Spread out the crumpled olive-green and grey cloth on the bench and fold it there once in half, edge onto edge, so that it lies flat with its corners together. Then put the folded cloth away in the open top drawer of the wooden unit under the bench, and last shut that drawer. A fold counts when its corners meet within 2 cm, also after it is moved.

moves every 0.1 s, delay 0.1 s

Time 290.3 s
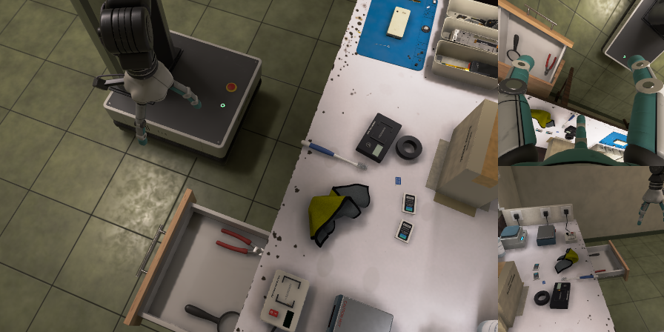C567 R454687359500600500536500593142t500418647i571541647m429541647e452626384

hold
R507500498500506500500t500504500i497498500m503498500
R518500496500515500500t500507500i494497500m506497500
R531500493500525500500t500510500i492495500m508495500
R540500490500533500500t500510500i491495500m509495500
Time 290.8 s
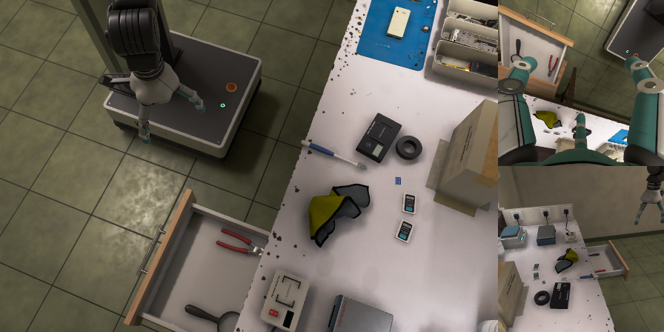C567 R461687357500600500553500585133t500426647i565537647m435537647e458626382

R545500489500538500500t500508500i491495500m509495500
R547500488500539500500t500506500i491495500m509495500
R547500489500539500500t500505500i491495500m509495500
R546500488500540499500t500506500i491495500m509495500
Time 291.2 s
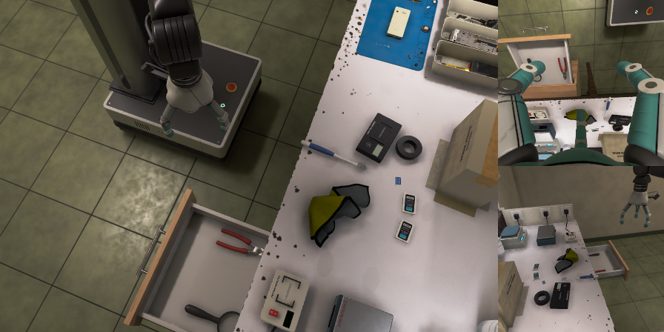C567 R477687353499600500585501552113t500434647i555532647m445532647e470626379

R546500489500540499500t500507500i491495500m509495500
R546500489500540499500t500507500i491494500m509495500
R547500489500539500500t500508500i490494500m510494500
R547500488500540500500t500508500i490494500m510494500
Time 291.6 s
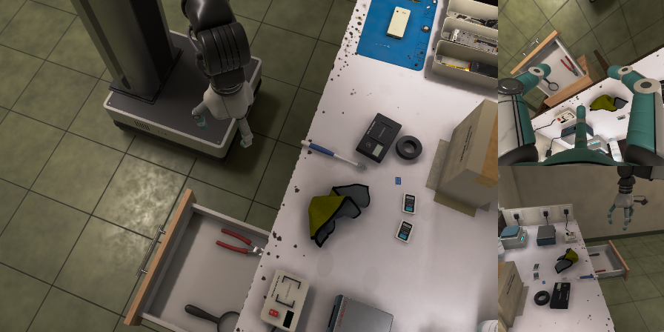C567 R496687349500600500600500499090t500443647i544525647m456526647e485626374

R547500488500540500500t500508500i490494500m510494500
R546500489500540499500t500508500i490494500m510494500
R546500489500539499500t500508500i490494500m510494500
R546500489500539500500t500509500i490494500m510494500
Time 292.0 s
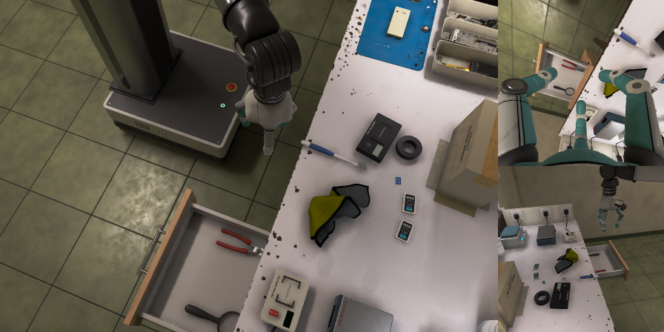C567 R515687345500600500585500447065t500453647i532518647m468519647e502626368

R547500488500540500500t500510500i495497500
R547500489500540500500t500511499i494497499m505497499
R546500489500540499500t500511499m504498499
R546500489500539500500t500511500
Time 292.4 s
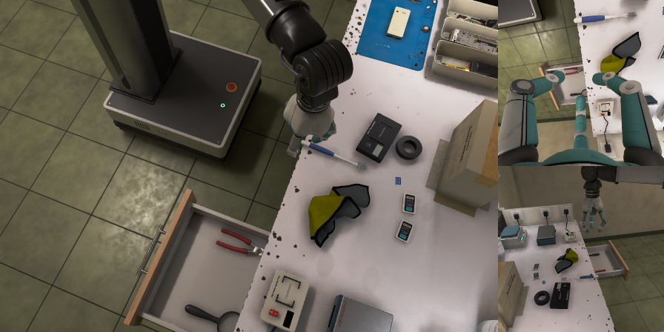C567 R534687340500600500544501410044t500465647i524514647m476514647e520626363

R546500488499539500500t500503499i494497498m506497498
R546500488499540500500t500511496i483490493m517490493
R547500489500540499500t500502500i500500501m500500501
R547500489500540499500t500502500i499499500m501499500
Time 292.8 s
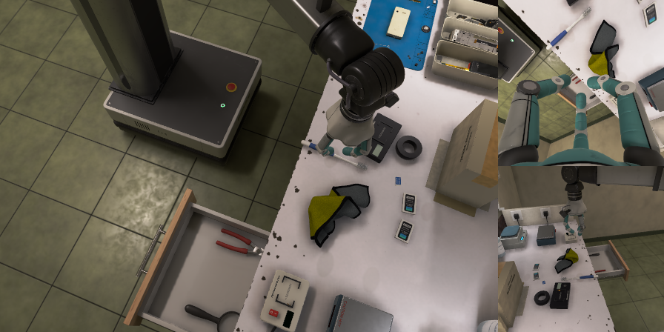C567 R553687336500600500491500400021t500476644i513508643m487508643e537626358

R547500489500539500500t500498502i508505503m492505503
R546500489500539500500
R540500490500534500500
R530500492500527500500i502501501m498501501
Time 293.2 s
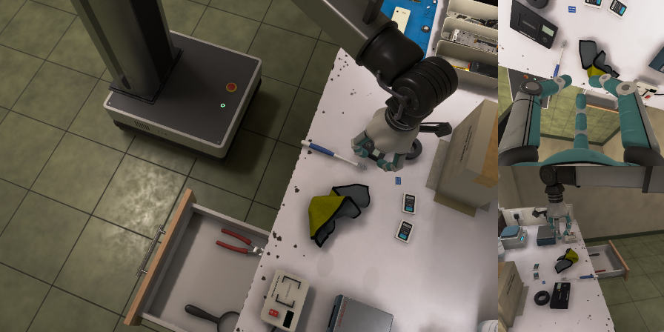C567 R574687331500600500437500423032t500475646i520512646m480512646e558626351

R517500496500516500500
R507500498500507499500
hold
hold
